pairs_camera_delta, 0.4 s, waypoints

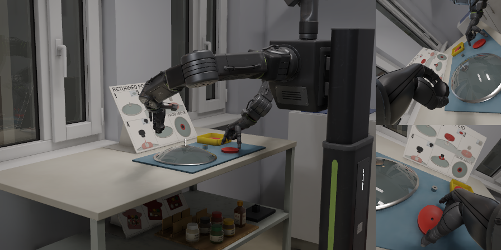R 173 78 2127, -24 97 -1, -64 -15 75, 58, tips 13 -10 103, 13 85 105, 5 37 62, -8 34 55, -18 33 50. L -101 3 1884, -5 86 50, -14 49 -86, 34, tips 13 -17 104, 18 -63 106, 3 -64 105, -10 -58 103, -23 -59 92. Base. Camera 494, 0 -98 -18

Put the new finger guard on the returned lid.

R: position x=+0 y=+20 z=+3 rotation rx=-0.1 ry=+0.4 rz=+0.2 grip=-1 thumb thumb_x=+0 thumb_y=+0 thumb_z=+0 index index_x=+0 index_y=+3 index_z=+0 middle middle_x=+0 middle_y=+0 middle_z=+0 ring ring_x=+0 ring_y=+0 ring_z=+0 little little_x=+0 little_y=+0 little_z=-1 | L: position x=+0 y=+0 z=+0 grip=-14 thumb thumb_x=+0 thumb_y=-14 thumb_z=-3 index index_x=-1 index_y=+9 index_z=-1 middle middle_x=+0 middle_y=+7 middle_z=-2 little little_x=+0 little_y=+0 little_z=+0 | base forward=+0 left=+0 turn_left=+0.0
